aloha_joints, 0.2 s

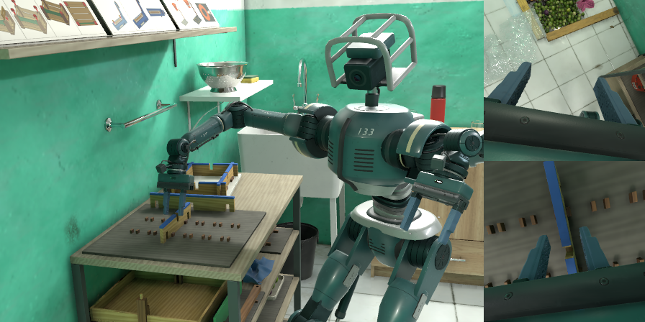R joints 112 75 -124 94 -76 58 -25, 488 -415 78, 29 22 -93, 61 -79 0, 40. L joints 66 117 -51 134 -83 63 24, 339 415 228, 55 -1 -83, -2 -100 1, 84. Torso joints 314. Base. Camera 1273 1058 681, -57 -78 -26, -80 59 -3
[1.152, 2.039, -0.897, 2.347, -1.452, 1.099, 0.415, 0.77, 1.962, 1.317, -2.162, 1.639, -1.330, 1.011, -0.433, 0.37, 0.314, 0.000, 0.000, 0.000]

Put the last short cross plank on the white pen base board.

[1.152, 2.039, -0.897, 2.347, -1.452, 1.098, 0.415, 0.77, 1.897, 1.278, -2.169, 1.615, -1.328, 0.936, -0.432, 0.37, 0.314, 0.000, 0.000, 0.000]
